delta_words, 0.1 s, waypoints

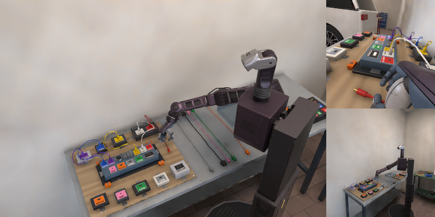R -49 1263 1164, 15 83 -53, -96 0 -28, 9, tips 14 24 91, 15 55 92, 6 37 62, -9 34 56, -18 33 50. Base. Camera 1311, -4 65 75, 100 6 0

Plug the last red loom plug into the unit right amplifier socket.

R right 4 down 35 near 21 tipaway 0 open 1t500500500i500500500m499500500l500500500 B500500500
